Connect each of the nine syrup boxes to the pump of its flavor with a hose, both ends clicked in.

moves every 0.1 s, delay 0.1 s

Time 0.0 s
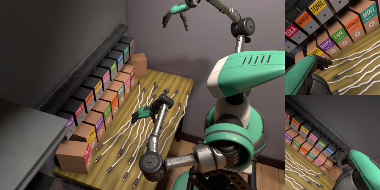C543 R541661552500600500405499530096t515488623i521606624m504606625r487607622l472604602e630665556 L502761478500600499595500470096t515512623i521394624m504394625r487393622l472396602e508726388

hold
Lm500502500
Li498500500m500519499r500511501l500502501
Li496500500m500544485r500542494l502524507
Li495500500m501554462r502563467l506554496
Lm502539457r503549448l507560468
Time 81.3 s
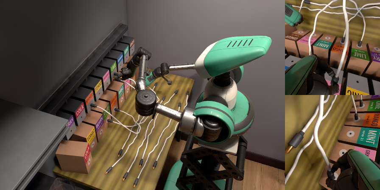C543 R501797602461567564431524432003t515535624i515561625m507545562r490543556l478542551e618748589 L463733535410537476480417449003t514466624i518439626m506455563r489456555l478458551e502703455

R485493471504479498500t504534483i507466482 L503512511t503482494
R480492467504480499500t505537480i508463479 L502515515
R477493466504481499500t505536481i508464480 L499517517500499500500
R474495472503484499500t504532484i507467483 L493516518
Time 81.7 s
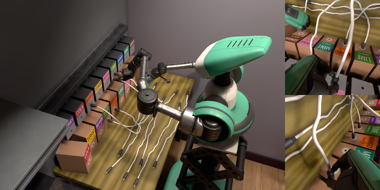C543 R493795590446564554453530417002t515536624i516561625m507545562r490543556l478542551e613747590 L464738539410537476480417449004t514466624i518440626m506455563r489456555l478458551e504705459

R473498483502488500500t503525489i505474488m500500499r499501499l500501499 L486513516
R478500492501493500500t502520493i504479492 L486508511t504477491i502524490r500501500
Rt502518494i504480493 L493504505t505473488i503528487
R498499499m500500501l500499501 L499500501t505474489i503527488
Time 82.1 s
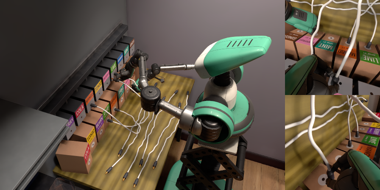C543 R483794583439563547466533412003t515535624i517561625m507545561r489543555l478543550e602750588 L459743545411537475480416449003t515466624i518440626m506455563r490457555l478458551e508708466

R501499500r500500501 Lt504481493i502520492r500499500
Li503520492
hold
Lt501481493
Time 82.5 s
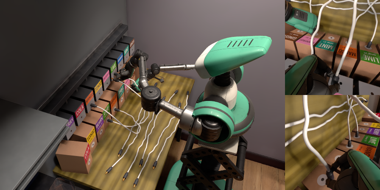C543 R483794583439563547466533412003t515535624i518561626m507545562r490543556l477542551e602750588 L459743545410537475480417449004t517466624i516439626m506455563r490456556l478458551e508708466

hold
hold
Rt503519493i500481492l501500500
hold
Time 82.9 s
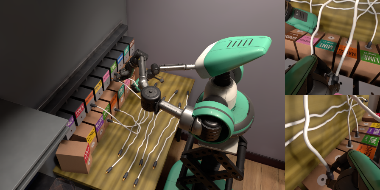C543 R483794583439563547466532412003t515535624i518561626m507545562r490543556l477542551e602750588 L459743545410537475480417449004t517466624i515439626m506455563r490456556l478458551e508708466

hold
hold
hold
hold
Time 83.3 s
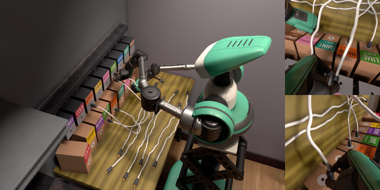C543 R483794583439563547466532412003t516534624i515561625m507545562r490543556l478542551e602750588 L459743545410537475480417449004t517466624i515439626m506455563r490456556l478458551e508708466

Lt500481493
hold
hold
hold
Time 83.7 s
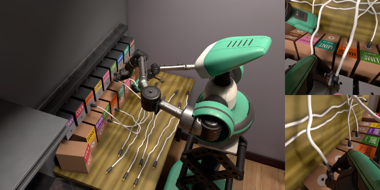C543 R483794583439563547466532412003t516534624i515561625m507545562r490543556l478542551e602750588 L459743545410537475480417449004t516466624i515439626m506455563r490456556l478458551e508708466

hold
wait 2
R498508504 L494506496499500497500t500482494
R497516507 L489512492498499495500
R496520507 L488514491497499493500
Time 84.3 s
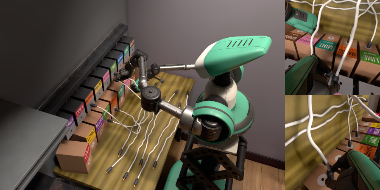C543 R483795584439563547466532412003t516534624i515561625m507545562r490543556l478542551e601750587 L459744545411538475479417449004t516466624i515439626m506455563r490456556l478458551e508708466

R496516505t500519493 L491511493497500494500
R496510503 L493507496498500496500
R496505502 L495504498t500481493
R495502500 L497501500
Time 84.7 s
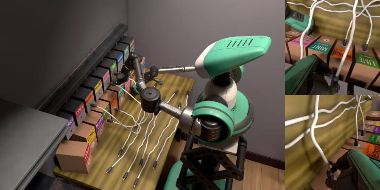C543 R481802586439563547466532412003t516534624i515561625m507545562r490543556l478542551e600752586 L454749542414544473473417452004t516466624i515440625m506455563r490456556l478458551e508710466

R495502500
R495502500 L500500499
R495501500
R496499501
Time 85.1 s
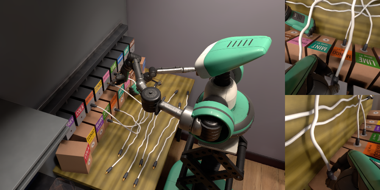C543 R479803586439563547466532412003t516534624i515561625m507545562r490543556l478542551e597753585 L454749542414544473473417452004t515466624i515439625m506455563r490456556l478458551e509710467

R496498502500499500500t501521492i504479492
R496498503499498499500t501526489i505475489
R496498503499498499500t501529486i505471486
Rt501533484i506468483
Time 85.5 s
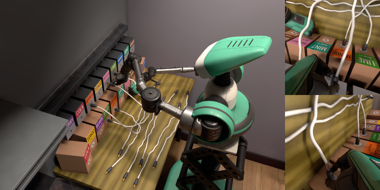C543 R478803587439564546467532411003t517535624i516561625m507545562r490543556l478542551e596753584 L454749542414544473473417452004t515466624i515439625m506455563r490456556l478458551e509710466

R497498501t502536481i507464480
Rt503539479i507461477
hold
hold
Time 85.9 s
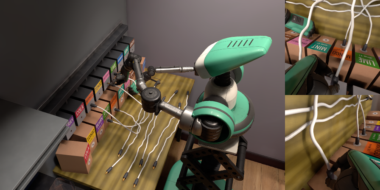C543 R478803587439565545468532411002t517536624i516561625m507545562r490543556l478542551e595753584 L454749542414544473473417452004t515466624i515439625m506455563r490456556l478458551e509710466

hold
hold
Lt499481493
hold
hold
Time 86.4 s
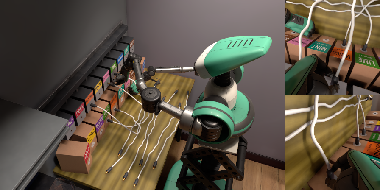C543 R478803587439565545468532411002t517536624i516561625m507545562r490543556l478542551e595753584 L454749542414544473473417452004t515466624i515439625m506455563r490456556l478458551e509710466

hold
hold
hold
hold
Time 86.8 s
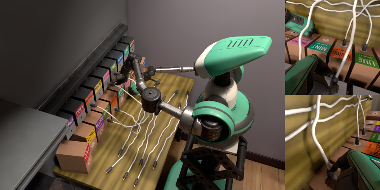C543 R478803587439565545468532411002t517536624i516561625m507545562r490543556l478542551e595753584 L454749542414544473473417452004t513466624i515439625m506455563r490456556l478458551e509710466

hold
R493498503500499500500 L499500500501497503500
R490498505t502538479 L499500499502495506500t503481494i504521492
R488497506499499500500 L499501500502496505500
R488497506498499501500 L497502500
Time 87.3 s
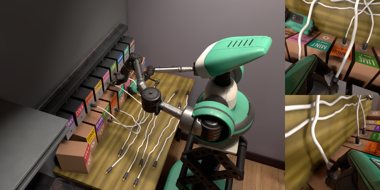C543 R477803588439565545469532410002t517536624i516561625m507545562r490543556l478542551e594753584 L454749541413540470480416449004t513466624i517440626m506455563r490456556l478458551e509710467

R486496508495500503500 L495503502
R486496508491501505500 L494504502
R487496509487501507500t503538479 L495502502
R486496509485500507500 L494500502
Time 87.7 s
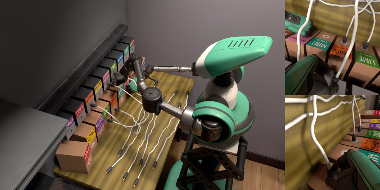C543 R474802589437568538469522408002t518537623i517561625m507545562r490543556l478542551e591753583 L453750542413539469481416449004t514466624i518440626m506455563r490456556l478458551e509711467

R485496510485500508500 L494499503
R485497509486501508500 L493500503
R486497508489502507500 Lt504477491i502524490r500501500
R487498507492502506500 Lt505473488i503528486
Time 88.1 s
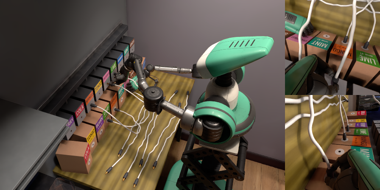C543 R474802589432569523468501405001t519537623i518562626m507545562r490543556l478542551e591756581 L453749542413539469480416449003t514466624i518440626m506455563r490456556l478458551e510711469

R492499504 Lt506469486i504532484
R496500502 Lt506466483i505535481
R496500502 Lt505470486i505531484
Lt505466483i506535481
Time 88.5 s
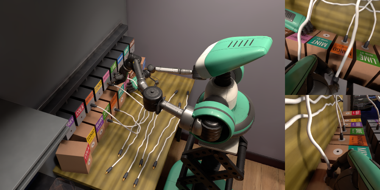C543 R474803589430568521468495405002t518537623i517562625m507545562r490543556l478542551e592757580 L451749542413539469480417449003t515465624i516440625m506455563r490457556l478458551e510711469

R495499502 Lt505463480i507538478
Lt506461478i508540476
hold
R495499502 Lt506462479
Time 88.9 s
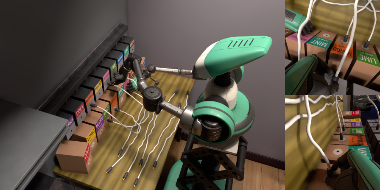C543 R474803589430568521468495406002t518537623i517562625m507545562r490543556l478542551e592757580 L451749542413539469480417449002t516464624i516439626m506455563r490457556l478458551e510711469

hold
hold
R497500501t501522491i503476490 L493499500501500500500
R499500500t500502499i500498499 L488498500503500500500
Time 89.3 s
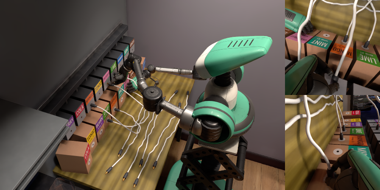C543 R474803589429568521468495406002t518537623i517562625m507545562r490543556l478542551e592757580 L451750543413539469480417449002t516464624i516439626m506455563r490457556l478458551e510711469

R500500500t500499500i500501500 L485497500506500498500
R501500500t500499500i500501500 L485497500510500497500t505464481
R501496499t500499500i500501500 L483498499513500496500t503463479e489498483
R501493499t500499500i500502500 L481498498515500495500e487497479
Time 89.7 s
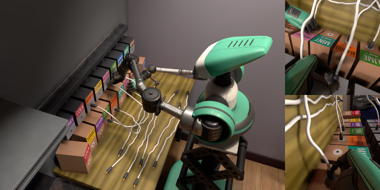C543 R475802589429567521467495406006t517534624i516564626m507545562r490543556l478542551e593758580 L449749543415545474477423441001t518463623i516438626m506455563r490457556l478458551e509711467

Rt499492500i500506500m500499504r500499502l500499501 L481499498516500495500e487499477
R498500501t498491500i499504500m500499506r500498506l501498505 L481499498516499495500e488500477
Rt498494500m500500506r500499504l501499504 L485501498512499496500e491501480
Rm500500506r500498506 L488501498509499498500
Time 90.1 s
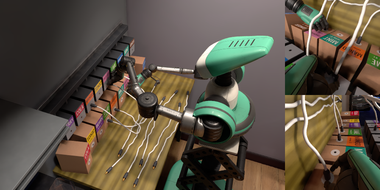C543 R476800588429567521467495406015t516526624i515569626m507544567r490542560l478540554e594757580 L448749543419557485471438427001t518461622i516436626m506455563r490457556l478458551e504710458

Ri500499500m500500502l501498503 L494501499
Rm500500502l501498503 L499502500
Rm500500502r500500502 L500502501
Rr500500502l500500501
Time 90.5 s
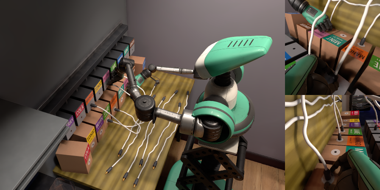C543 R475801588429567521467495406016t515525624i515568626m507544571r490540564l479538558e594757580 L448749543420558487470443424001t517461622i516436626m506455563r490457556l478458551e501711454

Rm499500502l500501501
hold
Rm500500502l500501501
Rm500500501
hold
R499500501
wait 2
R500501501
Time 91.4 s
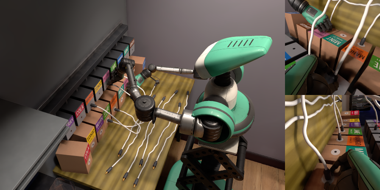C543 R475800589429567521467495406016t515525624i515568626m506544574r490540566l478539559e594757580 L448749543420558487471443423001t516461622i515436626m506455563r490457556l478458551e501711453

L499501501
hold
Lt502481492i504524491
Lt501500500i500501500
Lt500501500i500499500
Lt499501500i499498500
Li499498500
